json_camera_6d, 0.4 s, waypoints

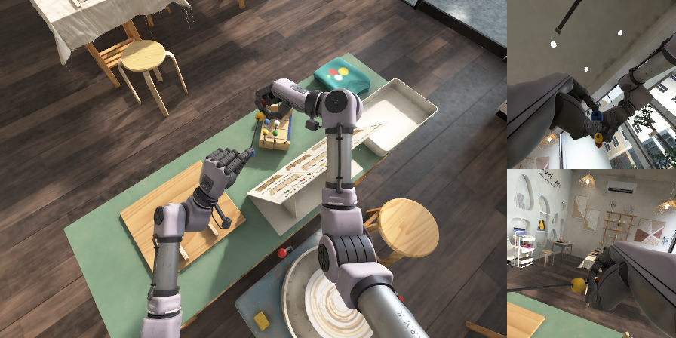R 18 -164 669, -66 28 70, -52 -84 -16, 0, tips 15 38 108, 21 50 110, 5 44 70, -11 40 61, -27 39 55. L -16 -39 602, 68 -67 31, 0 43 90, 8, tips 15 -28 124, 21 -58 126, 5 -45 63, -12 -43 56, -28 -40 51. Base. Head 0 65. Camera 857, 0 -43 -90
{"right": {"position": [0.018, -0.164, 0.669], "rotation": [-0.543, 0.466, -0.699, -0.521, -0.840, -0.155], "gripper": 0.000, "thumb": [0.015, 0.038, 0.108], "index": [0.021, 0.050, 0.110], "middle": [0.005, 0.044, 0.070], "ring": [-0.011, 0.040, 0.061], "little": [-0.027, 0.039, 0.055]}, "left": {"position": [-0.016, -0.039, 0.602], "rotation": [0.735, 0.613, -0.288, -0.001, 0.426, 0.905], "gripper": 0.008, "thumb": [0.015, -0.028, 0.124], "index": [0.021, -0.058, 0.126], "middle": [0.005, -0.045, 0.063], "ring": [-0.012, -0.043, 0.056], "little": [-0.028, -0.040, 0.051]}, "base": [0.000, 0.000, 0.000], "head": [0.000, 1.128]}

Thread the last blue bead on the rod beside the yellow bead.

{"right": {"position": [0.018, -0.164, 0.668], "rotation": [-0.543, 0.466, -0.699, -0.521, -0.839, -0.155], "gripper": 0.000, "thumb": [0.016, 0.042, 0.106], "index": [0.021, 0.046, 0.107], "middle": [0.005, 0.044, 0.069], "ring": [-0.011, 0.040, 0.061], "little": [-0.027, 0.039, 0.055]}, "left": {"position": [-0.013, -0.052, 0.608], "rotation": [0.736, 0.613, -0.287, -0.002, 0.427, 0.904], "gripper": 0.000, "thumb": [0.017, -0.040, 0.121], "index": [0.020, -0.047, 0.121], "middle": [0.005, -0.044, 0.064], "ring": [-0.012, -0.043, 0.056], "little": [-0.028, -0.040, 0.051]}, "base": [0.000, 0.000, 0.000], "head": [0.001, 1.128]}
